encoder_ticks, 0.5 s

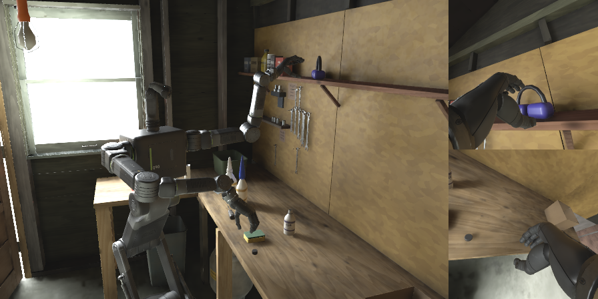R joints 80 6 -91 78 -125 58 -134, 522 117 208, 0 0 -100, 82 57 0, 38, tips 15 20 124, 21 74 125, 4 73 125, -12 74 122, -27 75 109. L joints 92 67 -13 86 -6 -67 35, 317 727 854, 56 79 -24, 17 -40 -90, 75, tips 15 -1 125, 21 -92 126, 4 -92 126, -12 -93 122, -27 -90 109. Torso joints 381. Camera 1466 -856 904, -72 65 -25, 67 74 0
2963,2119,1011,2938,630,2705,524,38,15,20,124,21,74,125,4,73,125,-12,74,122,-27,75,109,3099,2810,1895,3024,1985,1289,2447,75,15,-1,125,21,-92,126,4,-92,126,-12,-93,122,-27,-90,109,381

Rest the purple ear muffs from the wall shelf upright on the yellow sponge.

2963,2120,1011,2938,630,2705,524,39,15,19,124,21,74,125,4,73,125,-12,74,122,-27,75,109,3359,2801,1781,2789,2139,1551,2051,75,14,-2,125,21,-93,126,4,-92,126,-12,-93,122,-28,-94,107,381
